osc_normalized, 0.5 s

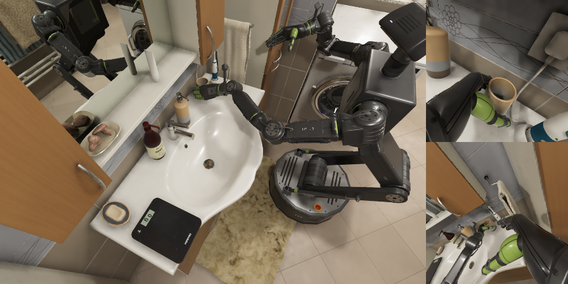R 457 -103 275, 26 88 -39, 94 -32 -11, 96, tips 15 -12 123, 21 106 124, 4 106 125, -13 107 122, -28 104 102. L 768 80 53, 57 -57 -59, -71 -70 -1, 86, tips 15 2 125, 21 -99 126, 4 -98 125, -12 -99 122, -28 -99 105. Camera 306 884 884, 26 -50 -83, -90 -44 -2

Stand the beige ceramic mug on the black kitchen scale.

[0.000, 0.000, 0.000, 0.000, 0.000, 0.000, -1.00, 0.000, 0.000, 0.000, 0.000, 0.000, 0.000, 0.000, 0.000, 0.000, 0.000, 0.000, 0.000, 0.000, 0.000, 0.000, 0.006, -0.008, -0.007, 0.000, 0.000, 0.000, -0.66, 0.000, -0.009, -0.002, 0.000, 0.029, -0.003, 0.000, 0.033, 0.000, 0.001, 0.035, 0.000, -0.001, 0.014, 0.004]
